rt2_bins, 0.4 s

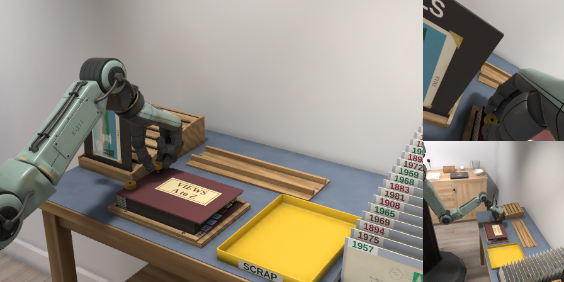R 467 405 72, 0 1 -100, 86 51 0, 15, tips 20 40 148, 31 73 150, 8 74 149, -13 49 75. Base. Camera 394 -822 666, 14 90 -41, 99 -17 -2

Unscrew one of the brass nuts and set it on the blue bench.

0 128 128 133 128 128 128 254 128 129 128 128 127 127 127 126 128 128 129 125 128 128 128
